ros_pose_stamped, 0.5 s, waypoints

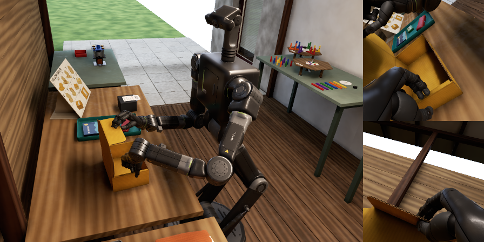R 498 -31 1044, 88 43 -21, 23 2 97, 0, tips 16 43 123, 23 56 125, 5 57 126, -10 42 57, -22 41 51. L 451 125 898, 1 -3 -100, -10 99 -3, 20, tips 15 -29 125, 24 -65 125, 7 -65 125, -10 -40 66, -21 -39 59. Base. Camera 656 1136 1728, -33 -81 -48, -94 35 5
right_pose: {position: {x: 0.4984, y: -0.0312, z: 1.0437}, orientation: {x: 0.438, y: 0.644, z: 0.545, w: 0.310}}
right_gripper: {position: 0.0000}
right_thumb: {thumb_x: 0.0157, thumb_y: 0.0431, thumb_z: 0.1232}
right_index: {index_x: 0.0228, index_y: 0.0561, index_z: 0.1251}
right_middle: {middle_x: 0.0052, middle_y: 0.0567, middle_z: 0.1262}
right_ring: {ring_x: -0.0097, ring_y: 0.0422, ring_z: 0.0565}
right_little: {little_x: -0.0216, little_y: 0.0414, little_z: 0.0512}
left_pose: {position: {x: 0.4509, y: 0.1254, z: 0.8984}, orientation: {x: -0.048, y: 0.999, z: -0.013, w: 0.006}}
left_gripper: {position: 0.0204}
left_thumb: {thumb_x: 0.0149, thumb_y: -0.0295, thumb_z: 0.1245}
left_index: {index_x: 0.0236, index_y: -0.0648, index_z: 0.1254}
left_middle: {middle_x: 0.0067, middle_y: -0.0649, middle_z: 0.1254}
left_ring: {ring_x: -0.0097, ring_y: -0.0399, ring_z: 0.0655}
left_little: {little_x: -0.0211, little_y: -0.0389, little_z: 0.0594}
base: {forward: 0.0000, left: 0.0000, turn_left: 0.000}

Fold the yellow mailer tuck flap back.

right_pose: {position: {x: 0.5052, y: -0.0336, z: 1.0154}, orientation: {x: 0.404, y: 0.615, z: 0.577, w: 0.353}}
right_gripper: {position: 0.0001}
right_thumb: {thumb_x: 0.0171, thumb_y: 0.0597, thumb_z: 0.1166}
right_index: {index_x: 0.0217, index_y: 0.0495, index_z: 0.1230}
right_middle: {middle_x: 0.0050, middle_y: 0.0437, middle_z: 0.1202}
right_ring: {ring_x: -0.0107, ring_y: 0.0433, ring_z: 0.0554}
right_little: {little_x: -0.0209, little_y: 0.0408, little_z: 0.0517}
left_pose: {position: {x: 0.4497, y: 0.1272, z: 0.8864}, orientation: {x: -0.049, y: 0.999, z: -0.001, w: 0.004}}
left_gripper: {position: 0.0247}
left_thumb: {thumb_x: 0.0150, thumb_y: -0.0293, thumb_z: 0.1246}
left_index: {index_x: 0.0246, index_y: -0.0730, index_z: 0.1275}
left_middle: {middle_x: 0.0068, middle_y: -0.0643, middle_z: 0.1255}
left_ring: {ring_x: -0.0097, ring_y: -0.0400, ring_z: 0.0657}
left_little: {little_x: -0.0208, little_y: -0.0389, little_z: 0.0594}
base: {forward: -0.0001, left: 0.0000, turn_left: 0.000}
